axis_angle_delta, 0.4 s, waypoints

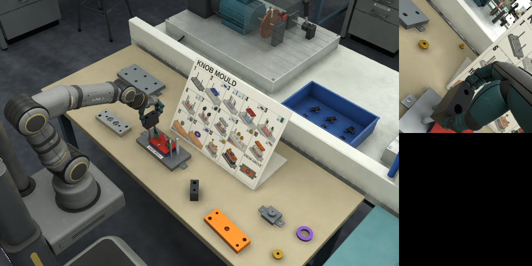R 397 13 128, -1 3 -100, 100 0 -1, 50, tips 13 6 105, 17 69 105, 3 69 105. Base. Camera -245 -883 1151, 49 50 -71, 71 -70 0

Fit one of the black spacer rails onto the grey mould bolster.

position: 0.1 0.0 -6.0; gripper: 3.5; thumb: 0.2 3.2 -0.6; index: 0.0 -1.9 -0.4; middle: 0.0 -1.2 -0.3
base: 0.0 0.0 0.0
